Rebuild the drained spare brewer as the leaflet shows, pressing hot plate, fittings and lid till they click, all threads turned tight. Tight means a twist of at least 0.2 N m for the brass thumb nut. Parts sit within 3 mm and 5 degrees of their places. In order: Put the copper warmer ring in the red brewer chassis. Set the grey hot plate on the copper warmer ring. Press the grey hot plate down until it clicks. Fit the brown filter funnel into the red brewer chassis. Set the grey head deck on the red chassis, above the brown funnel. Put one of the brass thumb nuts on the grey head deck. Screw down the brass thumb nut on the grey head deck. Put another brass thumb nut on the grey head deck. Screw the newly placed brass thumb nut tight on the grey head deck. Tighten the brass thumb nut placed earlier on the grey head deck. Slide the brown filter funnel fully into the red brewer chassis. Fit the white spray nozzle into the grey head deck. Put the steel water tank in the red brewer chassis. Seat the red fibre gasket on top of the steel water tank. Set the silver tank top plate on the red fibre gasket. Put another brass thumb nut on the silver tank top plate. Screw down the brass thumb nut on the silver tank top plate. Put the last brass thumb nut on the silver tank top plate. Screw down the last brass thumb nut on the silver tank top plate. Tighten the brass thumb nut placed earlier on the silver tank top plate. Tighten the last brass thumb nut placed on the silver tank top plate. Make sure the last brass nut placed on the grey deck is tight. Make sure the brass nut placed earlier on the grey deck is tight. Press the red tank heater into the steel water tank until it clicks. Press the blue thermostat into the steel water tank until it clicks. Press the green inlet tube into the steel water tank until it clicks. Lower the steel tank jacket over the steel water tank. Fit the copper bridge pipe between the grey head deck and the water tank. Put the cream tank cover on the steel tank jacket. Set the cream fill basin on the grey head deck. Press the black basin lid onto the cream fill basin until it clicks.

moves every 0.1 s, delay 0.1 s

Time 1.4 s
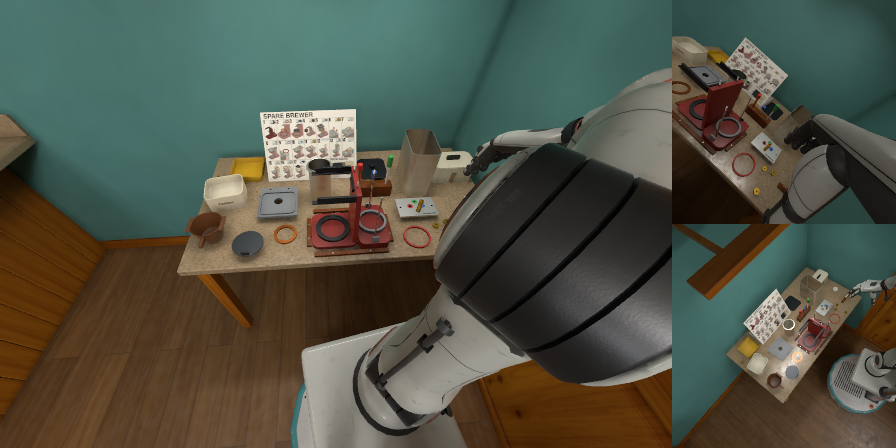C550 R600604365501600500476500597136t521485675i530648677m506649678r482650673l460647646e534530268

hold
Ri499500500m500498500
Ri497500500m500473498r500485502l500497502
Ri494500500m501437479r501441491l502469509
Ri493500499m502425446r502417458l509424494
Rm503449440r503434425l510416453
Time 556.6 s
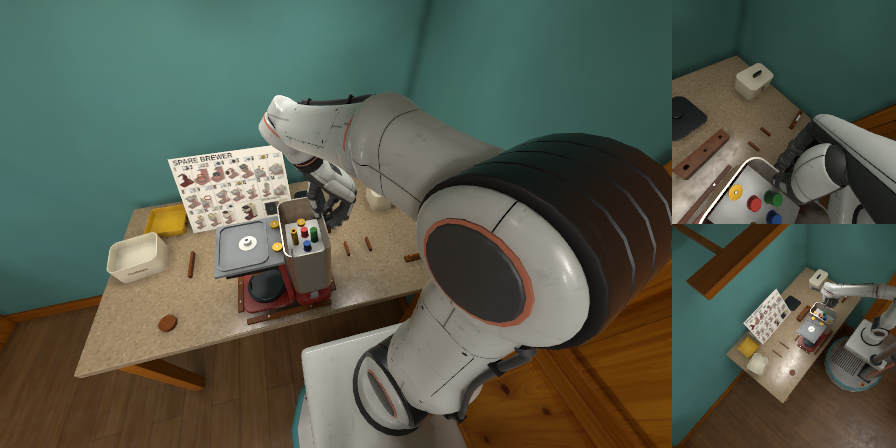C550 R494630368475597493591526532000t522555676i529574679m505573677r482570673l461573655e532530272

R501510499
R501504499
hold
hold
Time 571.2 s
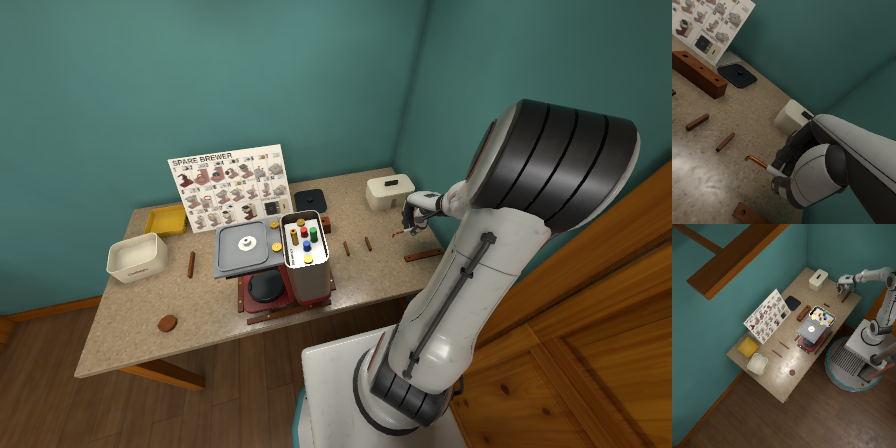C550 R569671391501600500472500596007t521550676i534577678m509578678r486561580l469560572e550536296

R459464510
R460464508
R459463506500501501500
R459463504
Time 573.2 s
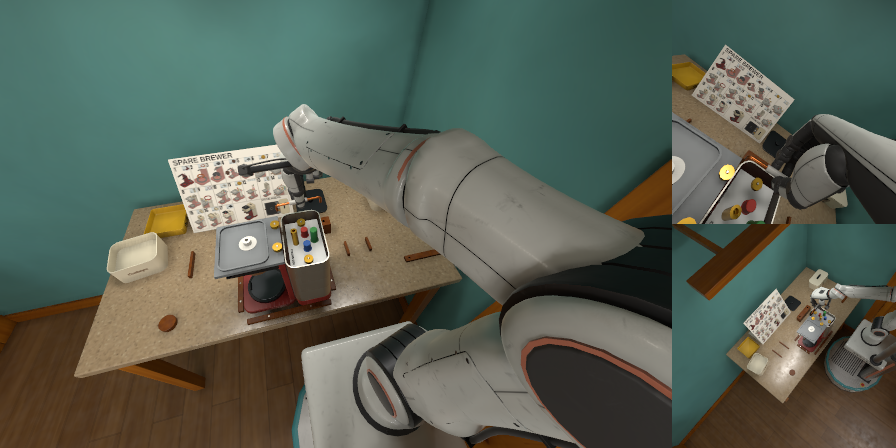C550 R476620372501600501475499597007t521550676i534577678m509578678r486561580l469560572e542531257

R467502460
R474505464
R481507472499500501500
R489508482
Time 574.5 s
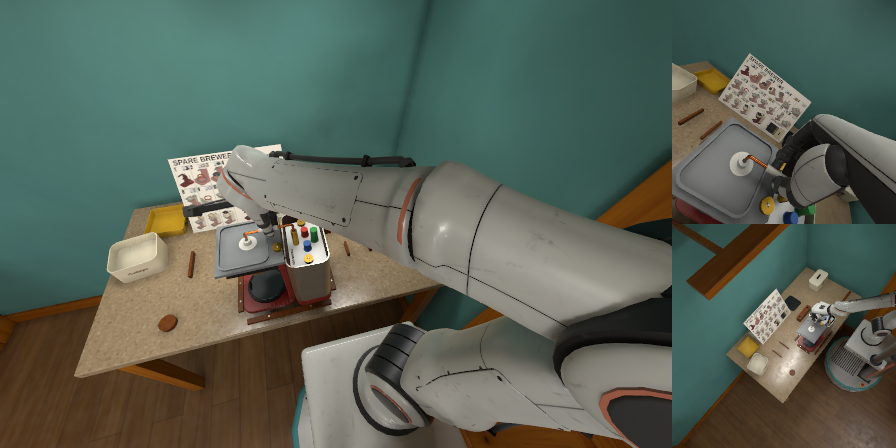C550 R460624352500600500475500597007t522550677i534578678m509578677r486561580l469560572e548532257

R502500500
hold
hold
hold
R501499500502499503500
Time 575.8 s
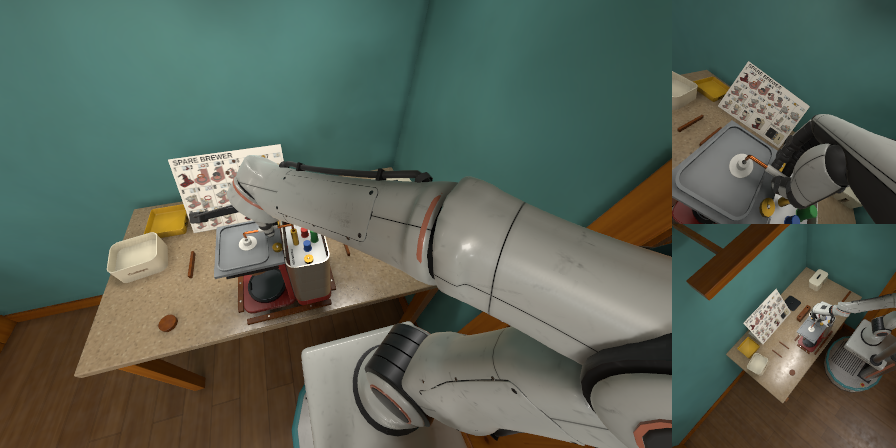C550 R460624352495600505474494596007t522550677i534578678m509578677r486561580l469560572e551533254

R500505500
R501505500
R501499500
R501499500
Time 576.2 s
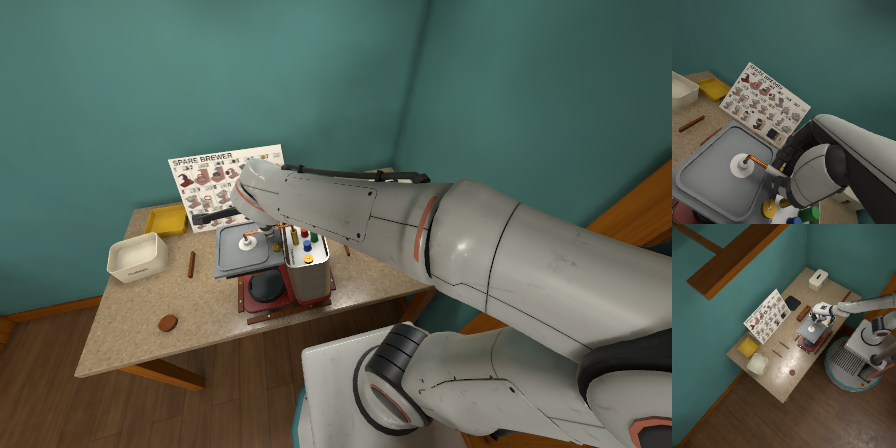C550 R459625353494600505473493596006t522550677i534577678m509578677r486561580l469560572e551533254

hold
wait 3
R501500500
R501502500
R501504500
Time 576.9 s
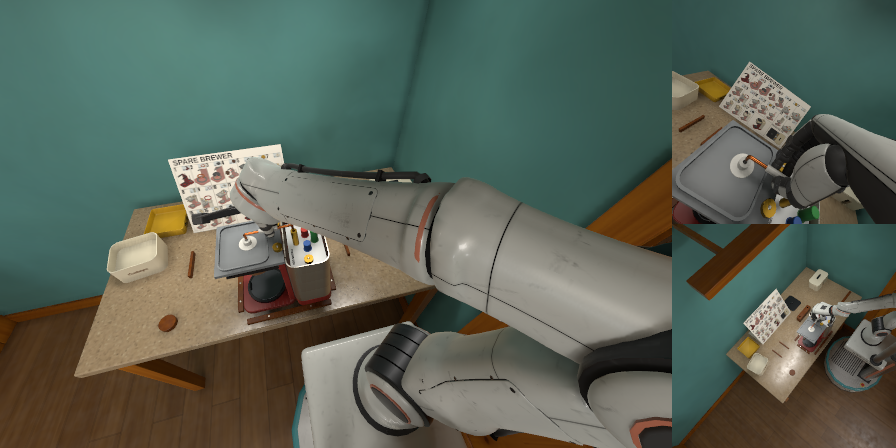C550 R459625353494600505473494596007t522550677i534577678m509578677r486561580l469560572e551533254

R501500500
hold
hold
hold
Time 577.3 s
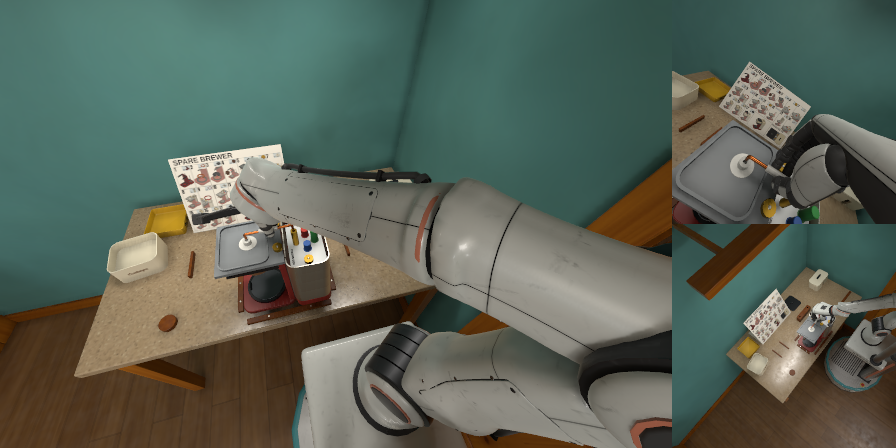C550 R459625352494600505473494596007t522550677i534577678m509578677r486561580l469560572e551533254

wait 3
R501500499
R501499498
R501501498
R501503499
R501504500
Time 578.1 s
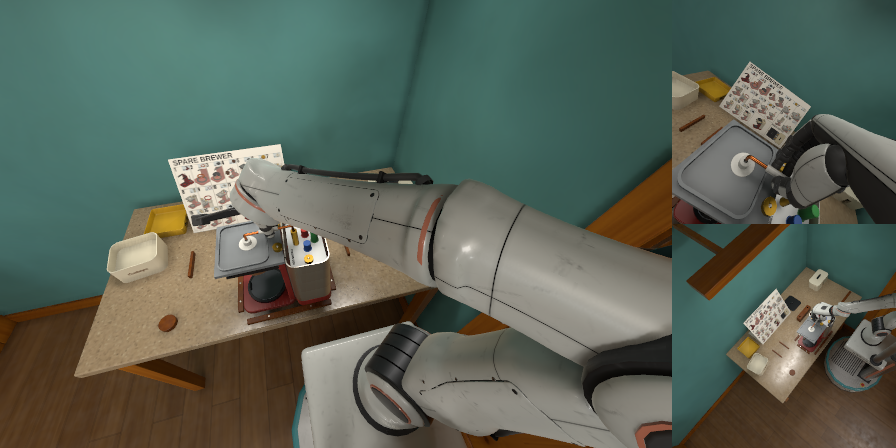C550 R459625352494600505473494596007t522550677i534577678m509578677r486561580l469560572e551533254

R501499500
hold
hold
hold
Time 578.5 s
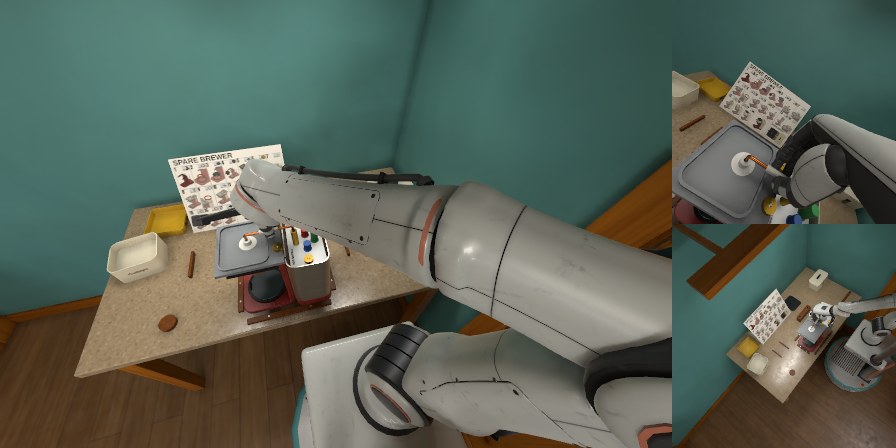C550 R460625352494600505473494596007t522550677i534577678m509578677r486561580l469560572e552533254

Rt503521493m500494497
hold
hold
hold
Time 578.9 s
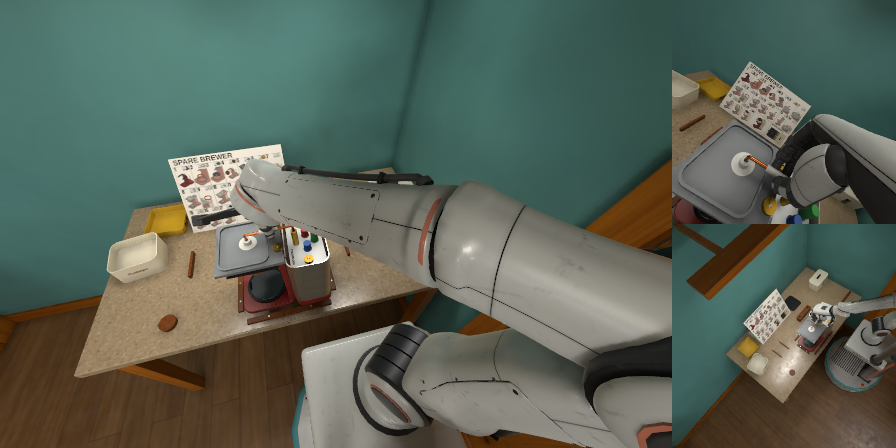C550 R460625352494600505473494596007t522550677i534577678m509578677r486561580l469560572e552533254

R501500500
R501501500
R501503500
R501504500
R501505500
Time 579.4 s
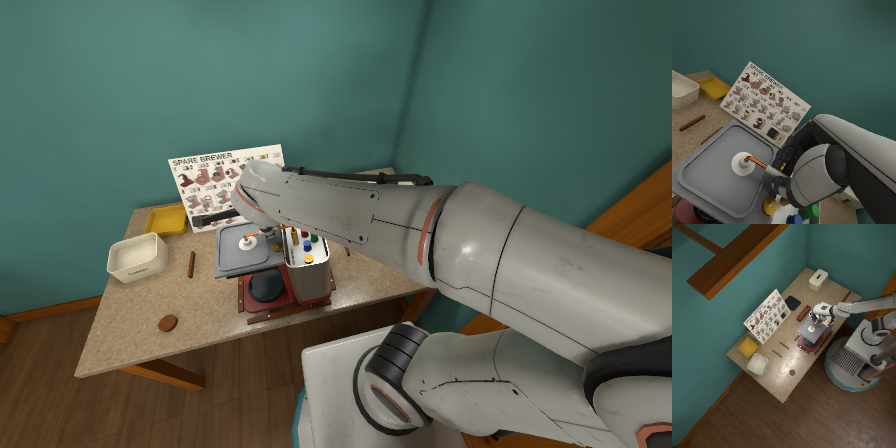C550 R460626352494600505473494596007t522550677i534577678m509578677r486561580l469560572e551533254

R501505501
R501505501
R501499500
R501499500
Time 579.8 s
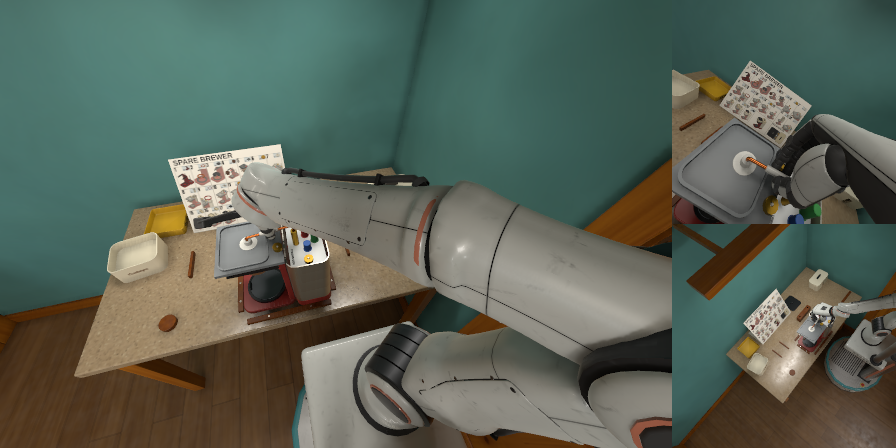C550 R459627352494600505473494596006t522550677i534577678m509578677r486561580l469560572e551533254

hold
hold
hold
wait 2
R501500501498501500500
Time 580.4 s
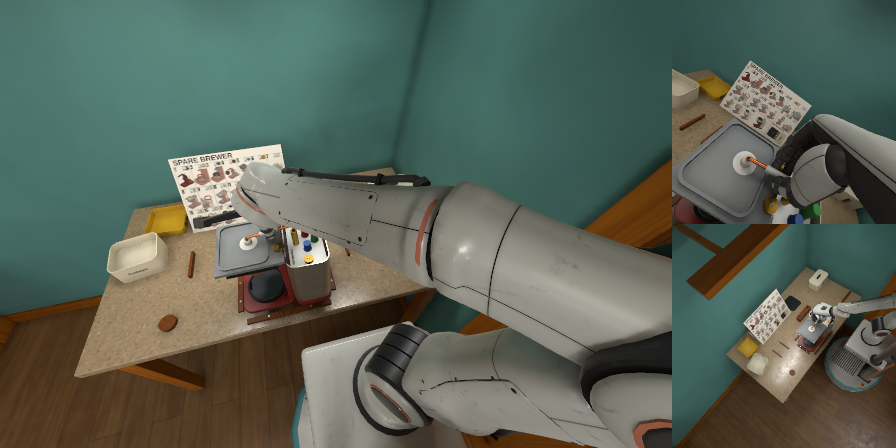C550 R460627352494600505473494596007t522550677i534578678m509578677r486561580l469560572e551533254

R500499502494502499500
R500500502493503500500
R501502501495502502500
R502503501498500504500
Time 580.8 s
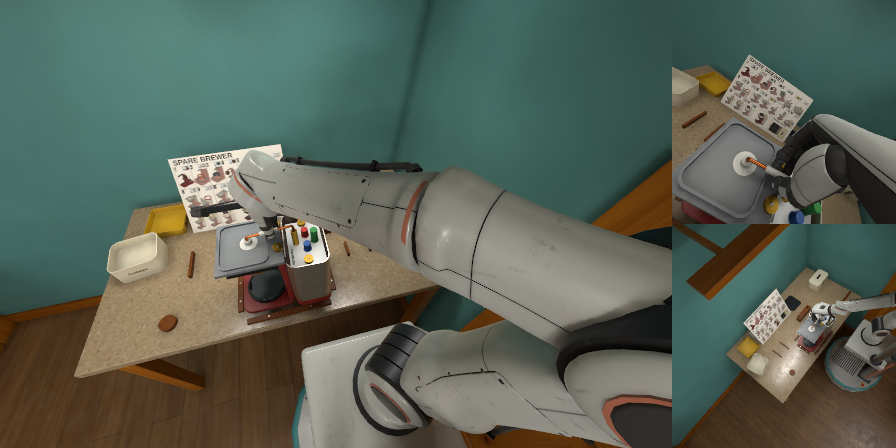C550 R460627352495600498476501597007t521550676i534578678m509578677r486561580l469560572e549532256

R502504501499500504500
R502505500499500504500
R501499500500500500500
R501499500500500499500
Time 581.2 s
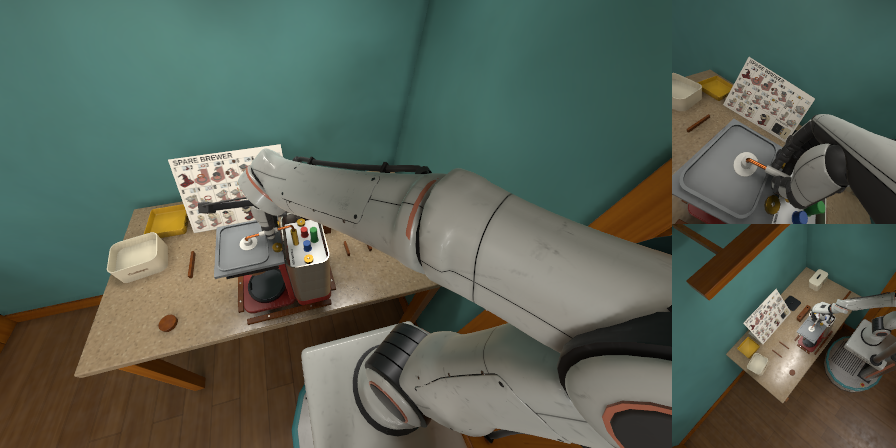C550 R460627352490599496476502597006t522550676i534578678m509578677r486561580l469560572e548532255

hold
hold
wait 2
R501499500500500501500
hold
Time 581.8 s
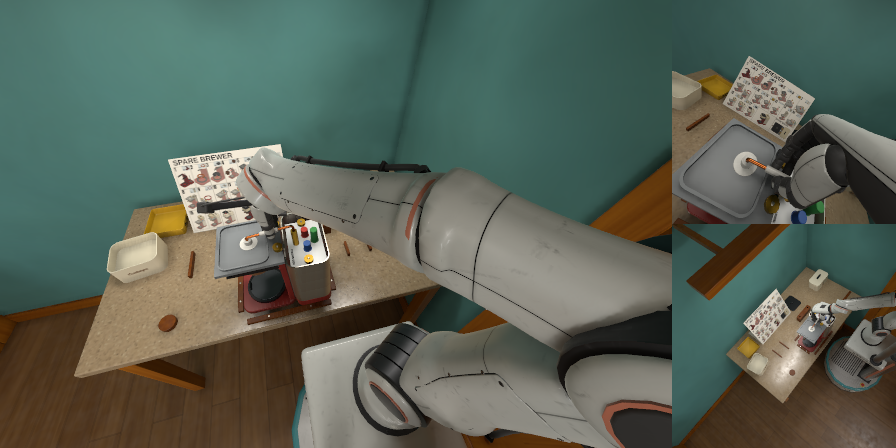C550 R460627352491600496476502597007t522550676i534578678m509579677r486561580l469560572e549532255

R500499500497501500500
R499499501494502498500
R499499501
hold
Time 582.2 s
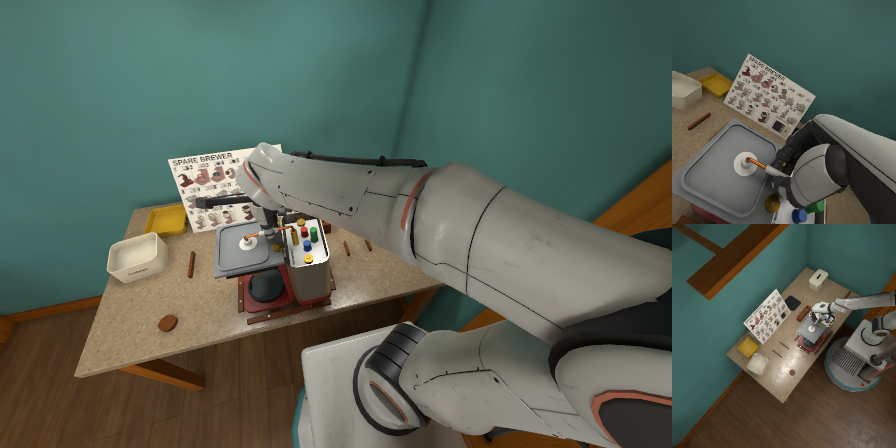C550 R460627352492599492477506597007t522550676i534578678m509579677r486561580l469560572e547532256

hold
hold
hold
R501500500
R501501500500499500500
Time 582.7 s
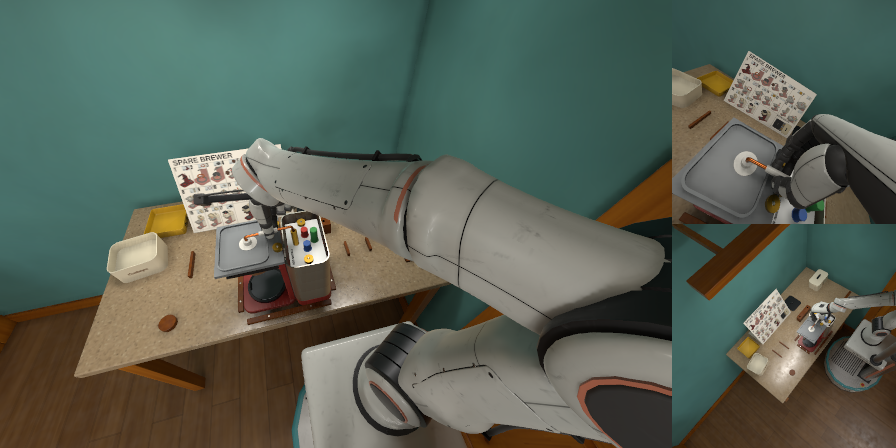C550 R459627352492599491477507597007t522550676i534578678m509579677r486561580l469560572e546532257

R502502501499499501500
R502503501
R502503500500500501500
R501502500500500501500
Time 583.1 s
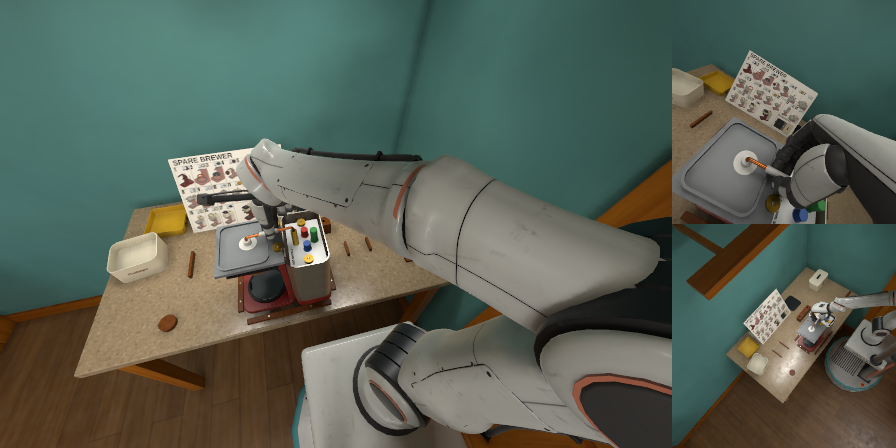C550 R460628352492599490476508597007t522550676i534578678m509579677r486561580l469560572e546532257

R502502500
R502502500500500501500
R501502500
R501501500
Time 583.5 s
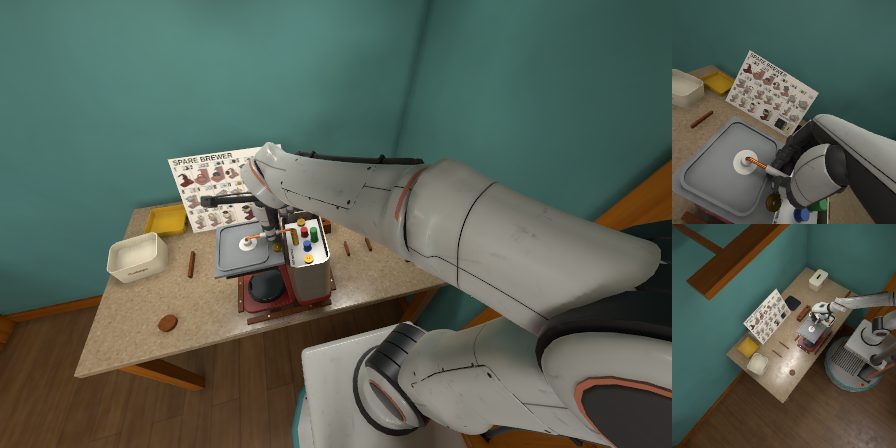C550 R460629352490599490476508597007t522550676i534578678m509579677r486561580l469560572e546532256

R501501500
hold
hold
hold
R500501501
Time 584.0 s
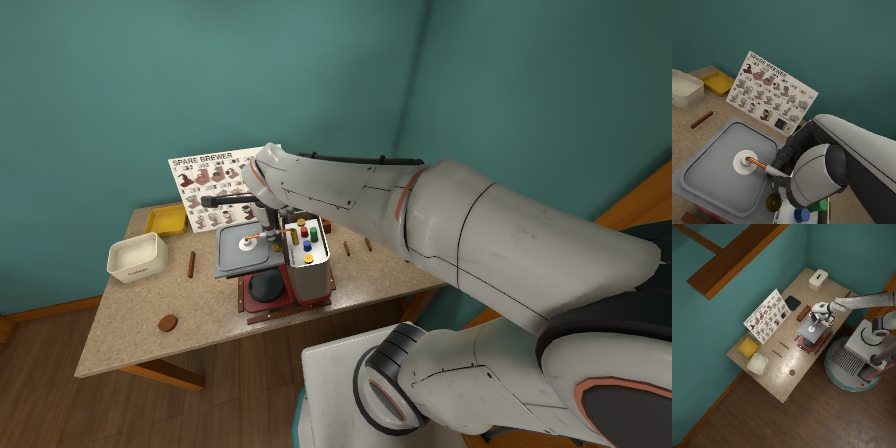C550 R460629352490599490476507597007t522550676i534578678m509579677r486561580l469560572e546532256

hold
Rt504521493i497489496
R501501501
hold
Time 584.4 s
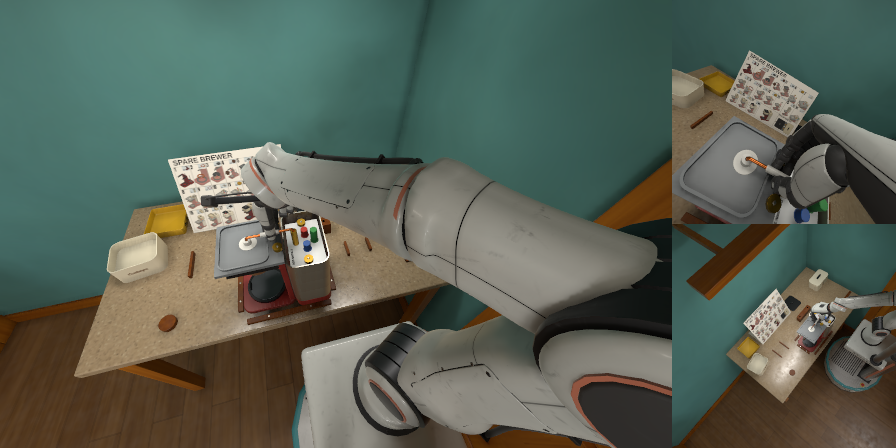C550 R460629352490599490476508597007t522550676i534578678m509579677r486561580l469560572e546532256

hold
hold
R501500500
hold
hold
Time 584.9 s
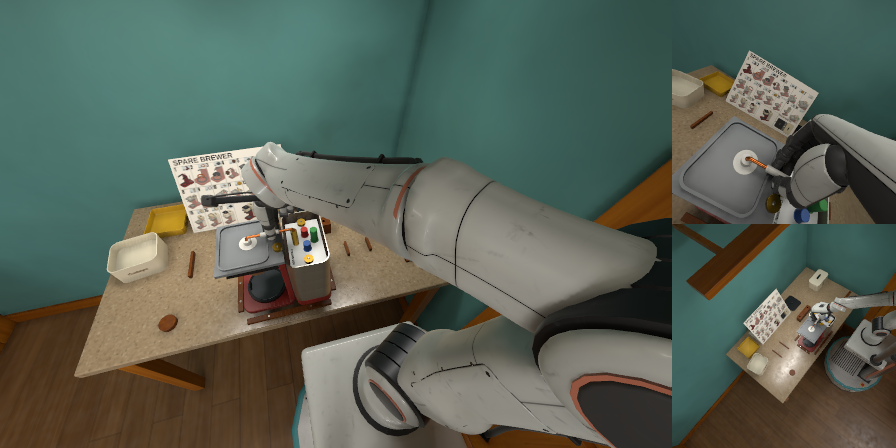C550 R460629352490599490476508597007t522551676i534578678m509579677r486561580l469560572e546532256

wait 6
Rt502511497i498494498m500496499
Rt501500500i500499500m500499500
Rt500499500i500501500m500501500
R501500500t500499500i500502500m500502500
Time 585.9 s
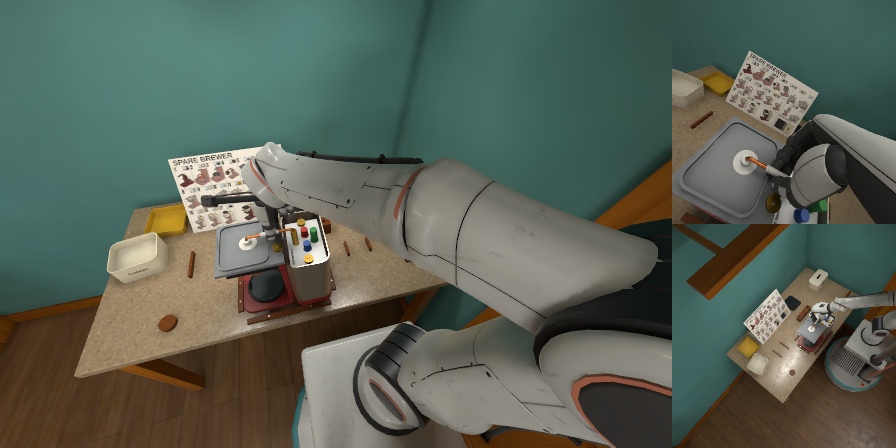C550 R460629352490599490476508597008t522550677i534579679m509579678r486561580l469560572e546532256

Rt500499500i500502500m500503500r501500500l499500500
Rt500498500i500503500m500503500
Rt500496500i500507500m500505500r500497504l501498505
Rt500498500r500496505l501499505
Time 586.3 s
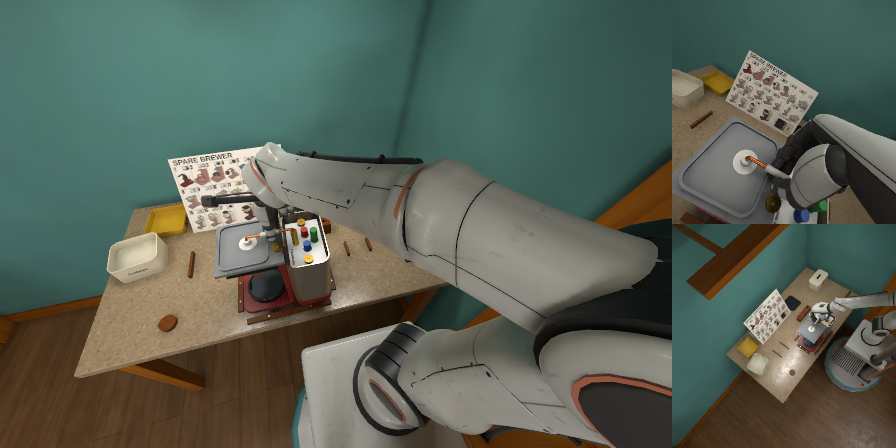C550 R460629352490599490476508597013t522547677i534581679m509582678r487561580l468560572e546532256

Rt499500500i500503500r499498508l501499504
Rt500501500r499499505l502497505
Rt500501500r500500504l501499504
Rr500500503l500501504
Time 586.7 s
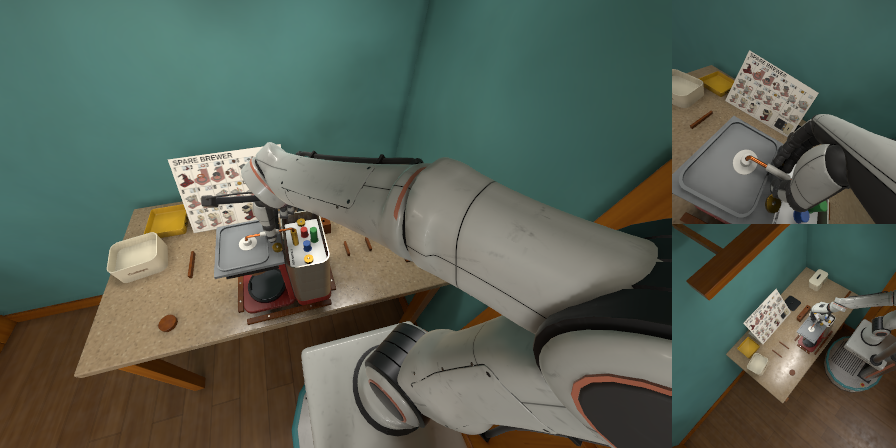C550 R460629352490599490476508597019t521546677i534587679m509586678r486557588l469557578e546532256

Rr500500503l500500502
R500499500r500500503l500500502
R500496499r500500503
R501491499l501499502
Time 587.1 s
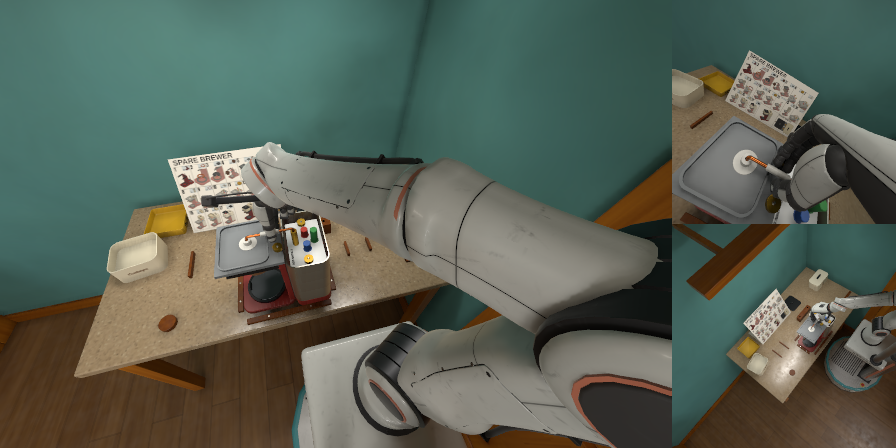C550 R460629352490599490476508597019t521546677i534587679m509586678r486557592l469557582e546532256

R501486499l501499501
R501483499l501499501
R501484500
R501489500
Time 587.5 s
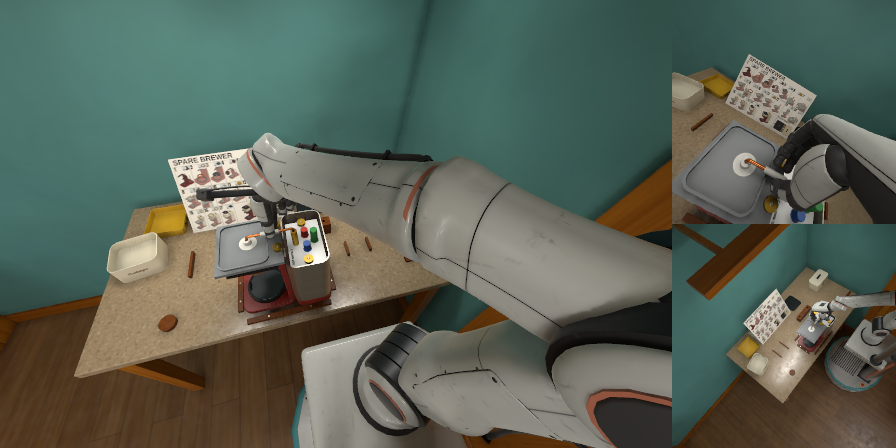C550 R460624352490599490476507597019t521546677i534587679m509586678r486557594l470556584e547532255

R500494500
R500497500
R501499500
hold
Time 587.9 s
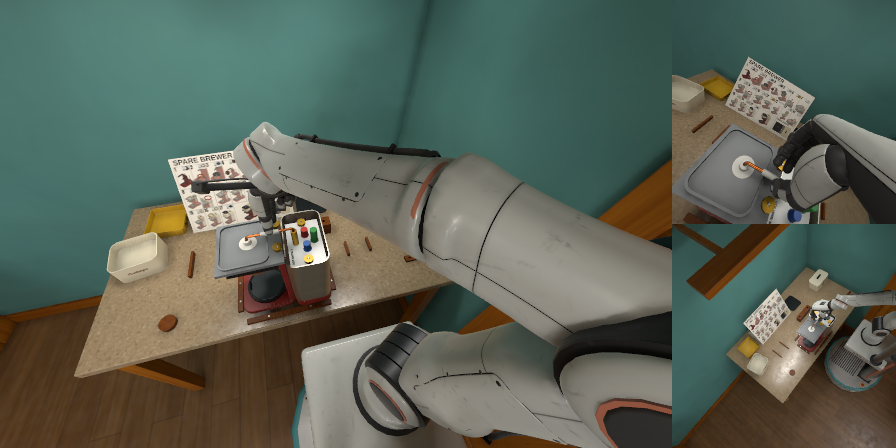C550 R460621352490599490476507597019t521546677i534587679m509586678r486557594l470556584e548532254

hold
R505500504t500495500i500505500m499505500
R510500510m499506500
R518500518t500496500
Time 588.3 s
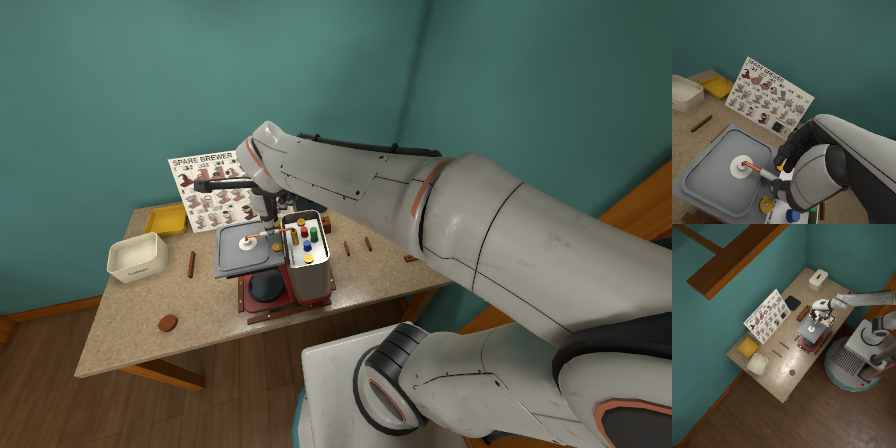C550 R461621353490599490476508597024t521544677i534589679m509589678r486557594l470556584e548532254

R525499525501500500500m500502500
R533499532
R537499537502500499500
R539500539
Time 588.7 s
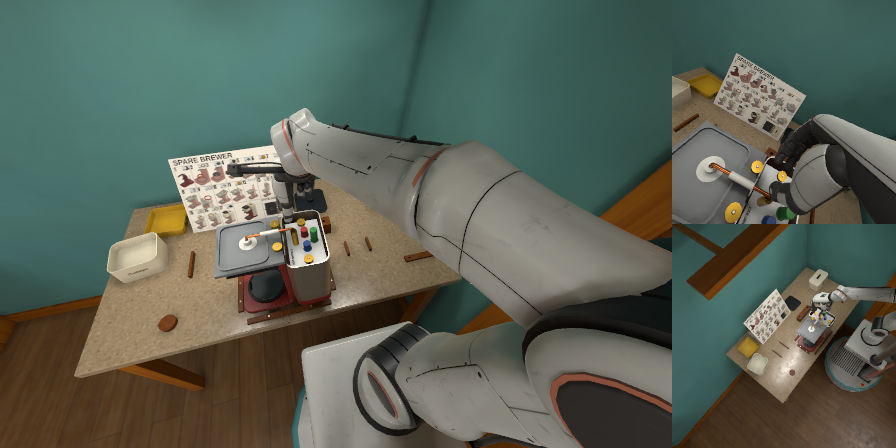C550 R473621365490599490476507597029t521541677i534591679m509592678r486557594l470556584e544532254

R539500539502500498500
R540500539
R539500538
R539500539502501498500
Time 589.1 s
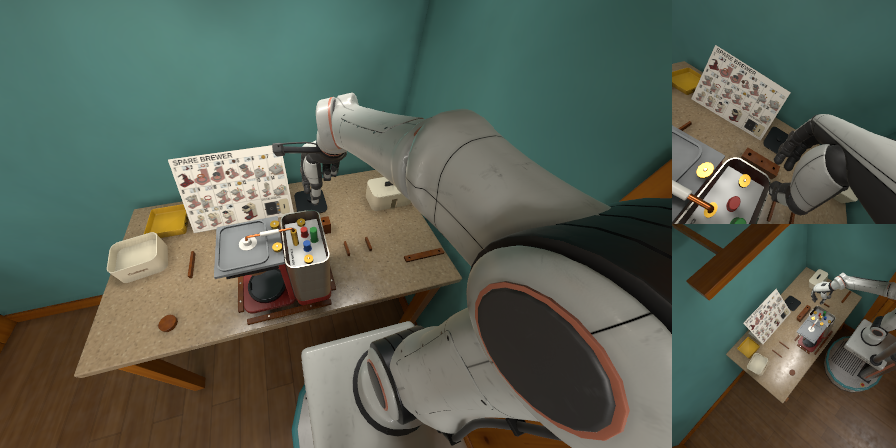C550 R487621380492599492475506597029t521541677i534591679m509592678r486557594l470556584e537531260

R539500539
R539500538502500498500
R539500538503500499500
R538501538503500499500
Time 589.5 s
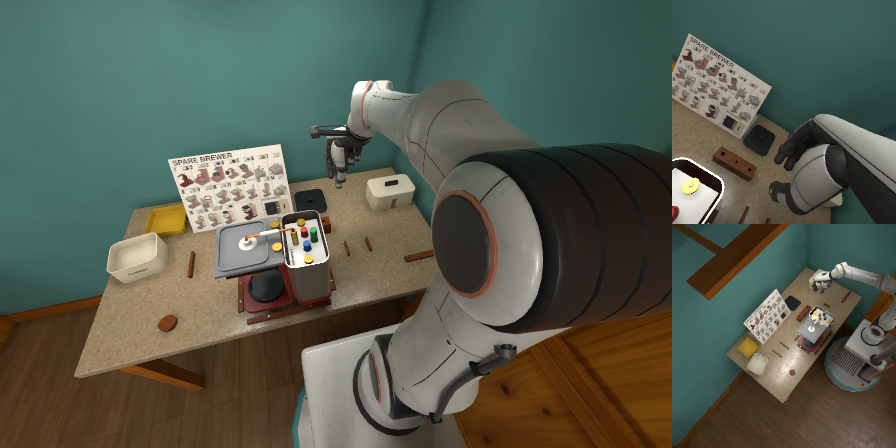C550 R506621399494600493476505597029t521541677i534591679m509592678r486557594l470556584e534530272

R538502537502500498500
R537507537502500498500
R535513535
R534520534502501499500
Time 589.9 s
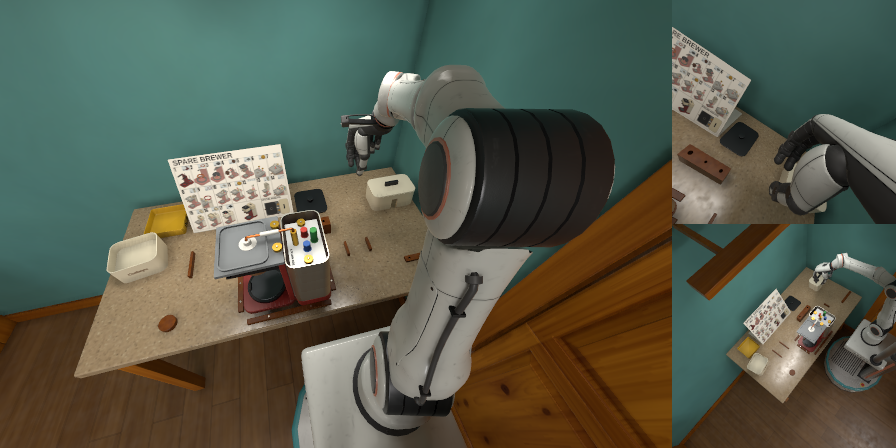C550 R522623416495600495475504597029t521541677i534591679m509592678r486557594l470556584e535532287

R533525533
R532528532502500498500
R531529531503500498500
R531529531
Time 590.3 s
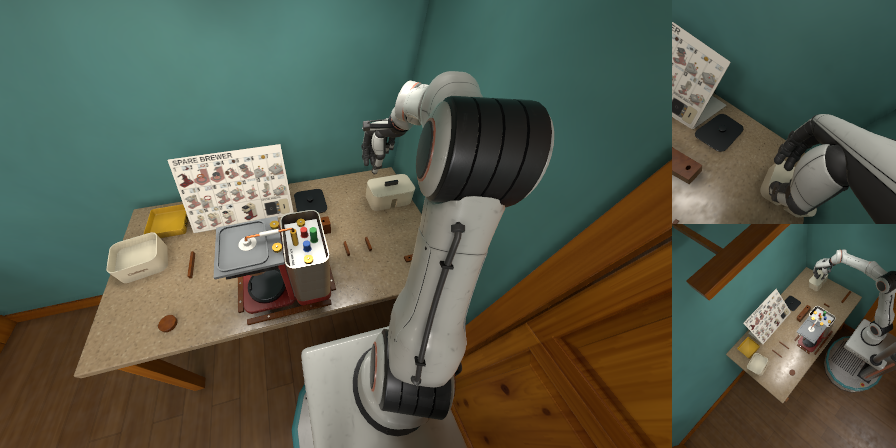C550 R537634430497600496475503597029t521541677i534591679m509592678r486557594l470556584e539537303

R531529531
R531529532502500499500
R531530531503500499500
R529530530
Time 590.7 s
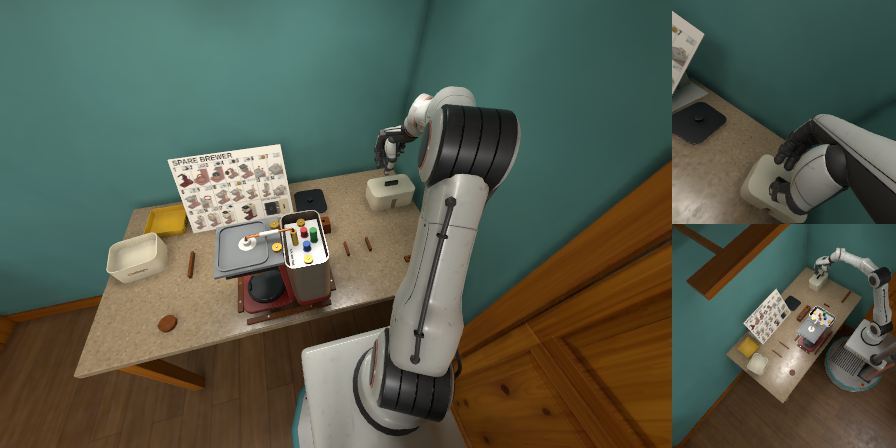C550 R551647445498600497475502597029t521541677i534592679m509592678r486557594l470556584e545547319

R527530528502501499500
R521529523502501498500
R515527517
R508520509502500499500
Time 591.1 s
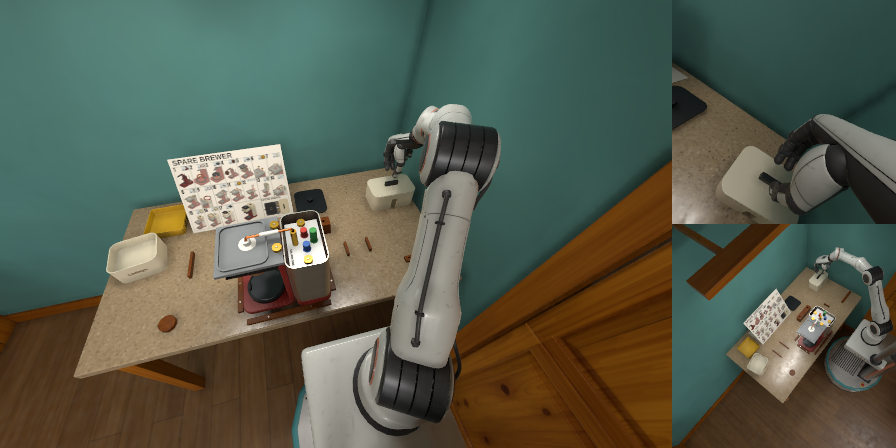C550 R562661456499600498476502597029t521541677i534592679m509592678r486557594l470556584e551559331

R502513503
R499506500
hold
hold
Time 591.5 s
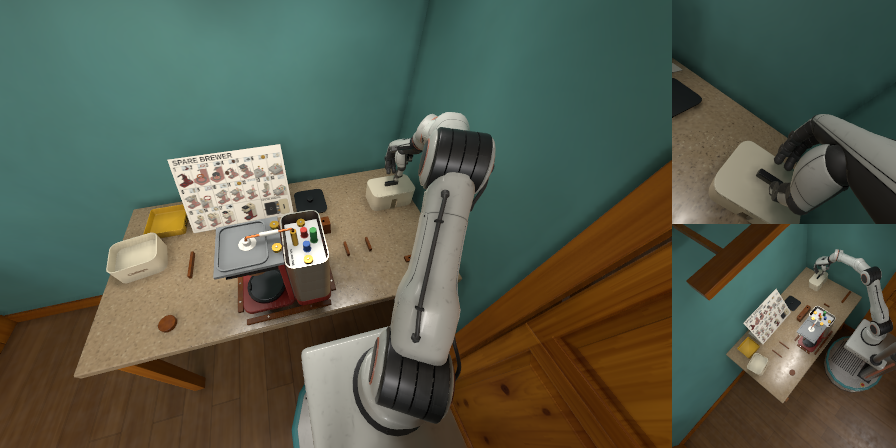C550 R564666458499600499476501597029t521541677i534592679m509592678r486557594l470556584e553563335

hold
hold
hold
R498498499
hold
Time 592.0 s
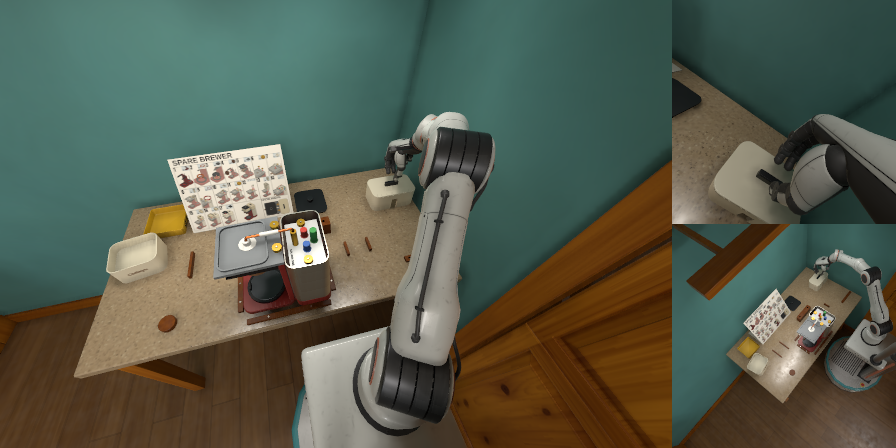C550 R564666458500600499476500597029t521541677i534592679m509592678r486557594l470556584e553563335

R498498499
hold
hold
hold
R500505499501500500500
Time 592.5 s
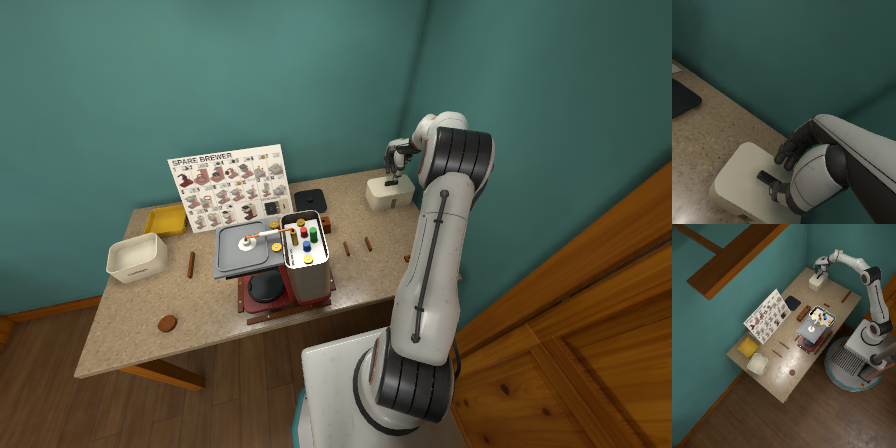C550 R563666458500600500476500597029t521541677i534592679m509592678r486557594l470556584e552563335

R501512499
R501518499501500499500
R501519499
R500517499
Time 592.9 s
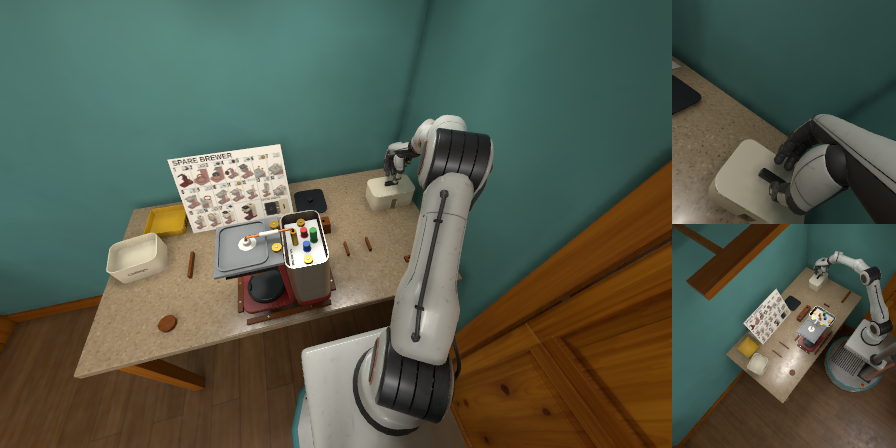C550 R564670458500600501476500597029t521541677i534592679m509592678r486557594l470556584e553564336

R500513499
R500507499
R500505499
hold
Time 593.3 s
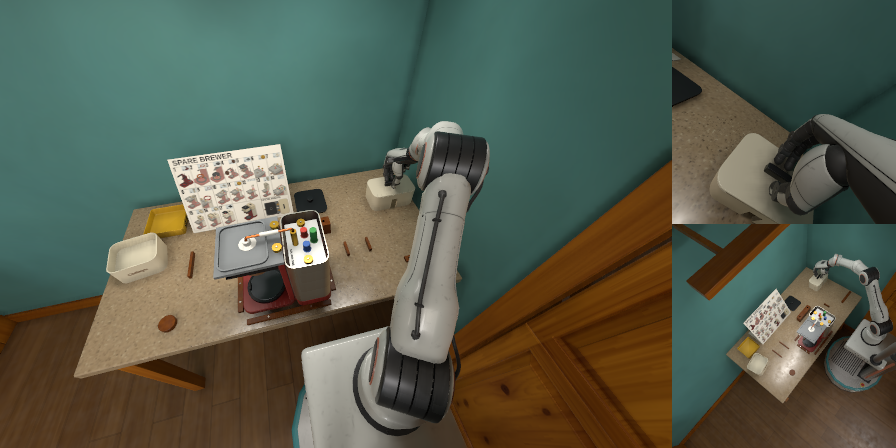C550 R564676458500600501475499597029t521541677i534592679m509592678r486557594l470556584e553567337

hold
hold
Rt500506500i500493500m500495500
hold
Rt500506500i499492499m500495500
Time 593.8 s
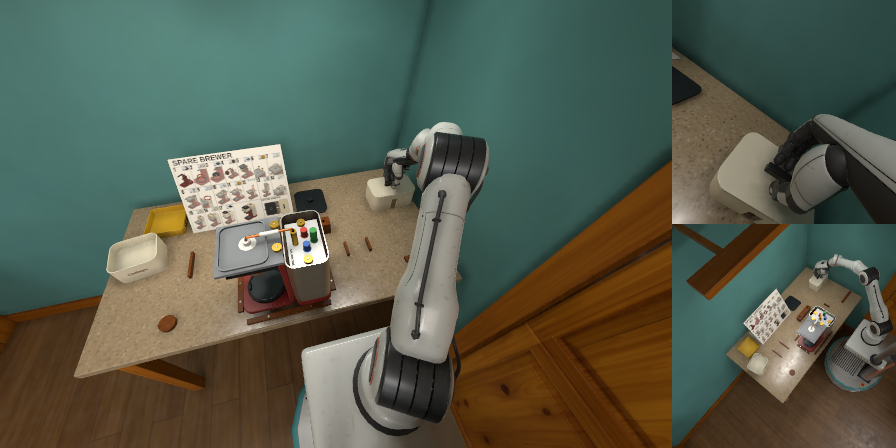C550 R564677459500600501476499597023t522544677i534588679m509590678r486557594l470556584e553567338

R499500498t500505500i499493499m500495500
Rt500505500i500494500m500495500
R499500499500499500500t500506500i500499500m500495500
Rt500503500m500495500
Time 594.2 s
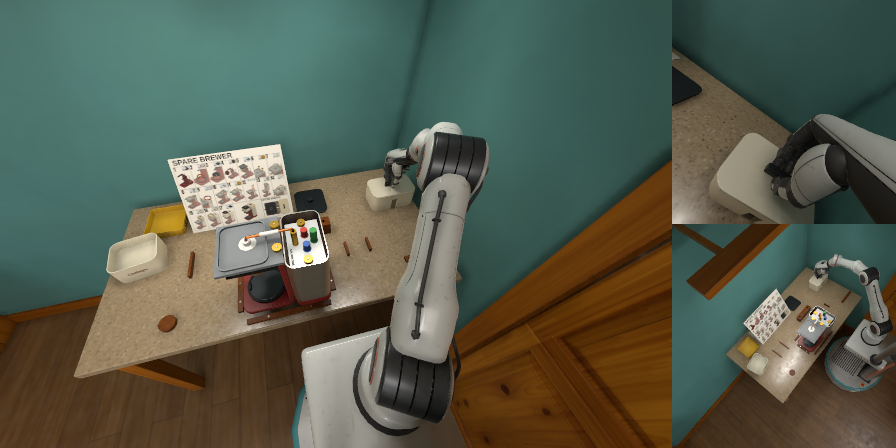C550 R564677458500600501475499597012t522549677i534582679m509583678r486557594l470556584e553567338

Rt500503499i500498499m500499499
Rt501514495i498490497m500494497r500500498l500500499
Rt502527490i497484495m499488494r500500496l500500496
Rt504536485i496480493m499484492r500500496l501501496
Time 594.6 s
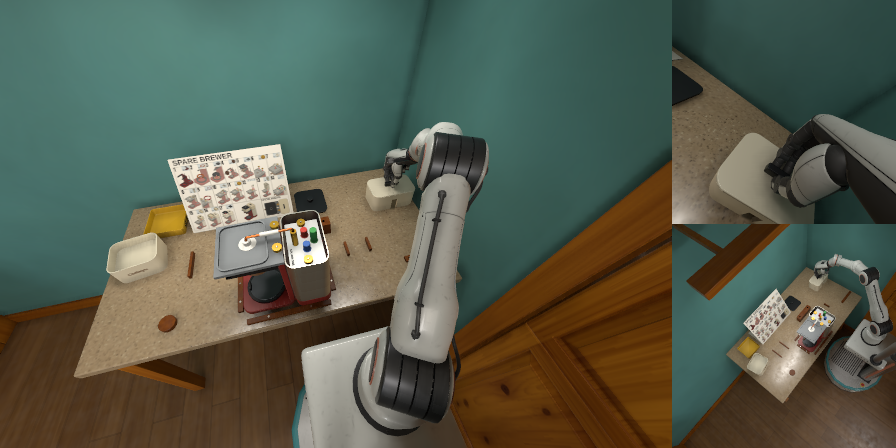C550 R564677458500600501475500597009t522551677i534581678m509582678r486557593l470556584e553567338

Rr500500496l501501496
Rr500500496l501501497
Rr500500496l500501497
Rr500501496l500501497
